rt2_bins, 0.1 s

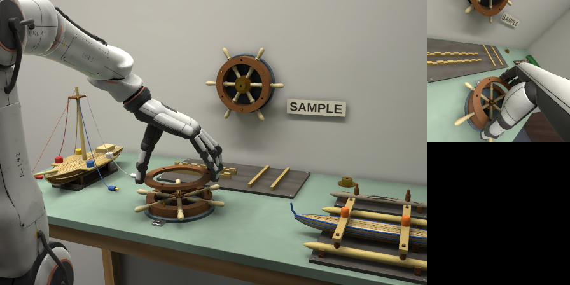R 533 -8 82, 0 1 -100, 57 -82 0, 136, tips 22 -20 173, 30 154 175, 6 154 176, -18 148 173, -40 145 147. Base. Camera -350 -477 436, 89 38 -27, 38 -92 -3

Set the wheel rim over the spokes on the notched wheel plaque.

0 128 127 123 128 127 128 0 128 128 128 128 128 128 128 128 128 128 128 128 128 128 128 128 128 128
